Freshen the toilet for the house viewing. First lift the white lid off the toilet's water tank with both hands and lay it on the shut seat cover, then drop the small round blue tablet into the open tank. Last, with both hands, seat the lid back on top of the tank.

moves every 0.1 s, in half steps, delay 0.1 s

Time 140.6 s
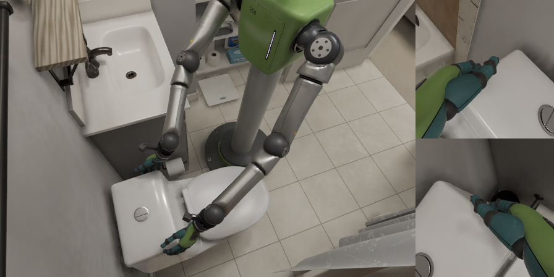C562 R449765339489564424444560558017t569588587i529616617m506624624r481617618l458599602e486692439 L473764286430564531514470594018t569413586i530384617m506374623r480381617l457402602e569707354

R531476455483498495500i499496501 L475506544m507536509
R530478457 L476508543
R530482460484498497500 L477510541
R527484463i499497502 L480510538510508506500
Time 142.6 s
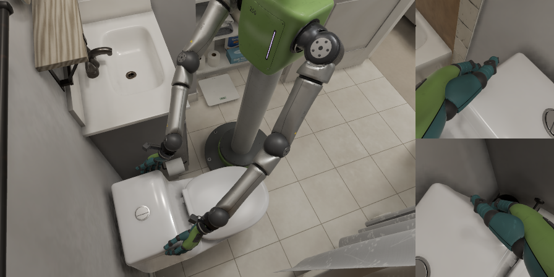C562 R449768342485563424442557558015t569588587i530615617m504620625r481613620l460596604e486694441 L475766284426561530516473595013t569413586i530384617m508385627r481392622l457401602e569708354

R505496488r500495502l502498501 L491502513m501507502r500508502
R501498493497500500500m501502500r500495501l502498501 L493502508503502500500m501506502r500507502
R497500500502502501500m501502500l501498501 L497502500500498500500m501505502r500506502
R496502507504504501500m501502499r500496501l501499500 L502500491497496500500m500503501r500504501
R494500513506504502500 L503498487497496500500m500499500r500501500
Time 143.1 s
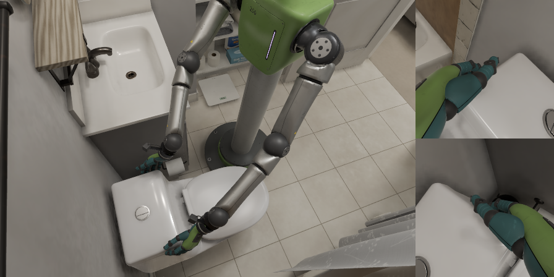C562 R449768342484565425442555560017t569588587i530615617m505623625r481611620l461595604e486694440 L475767284426561529515473595012t569413586i530384617m508387628r481394622l457401602e569708354

R492498515506504502500r500501500l498503499 L505494486496496499500m499494498r500496499
R494490513504502501500r500505498l497504498 L506486487496496499500m498491496r500490497
R499474510503502500500r500506498l497503499 L509474492m498492496r500491497
R508458507r500505498l498501499 L512458495r500494497
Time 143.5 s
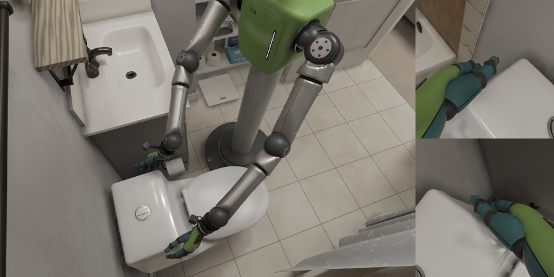C562 R447766345482567428443552563017t569588587i530615617m505624624r481613620l459598603e483694443 L476764281426563525512476596015t569413586i530384617m506380626r481388621l457401602e571708354

R516442506e460484524 L521442497m500497499
R523430507 L527430500m500499500
R530422511 L533422502
R536418513e475496526 L537418506
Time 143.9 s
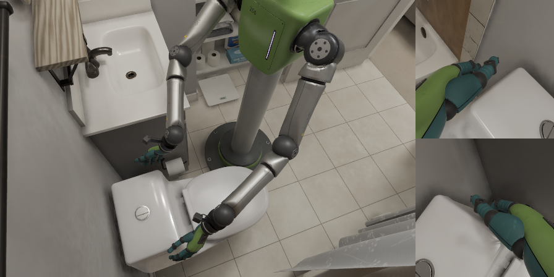C562 R451755347482568429443552564017t569588587i530615617m505624624r481616618l457599602e477691447 L480753280426563524512476596018t569413586i530384617m506376624r481384619l457401602e579711353

R538416514e484502521 L540418509
R536422513e491502513 L540424509
R533434511e493500508 L535434509
R527450508e497500503 L527448508
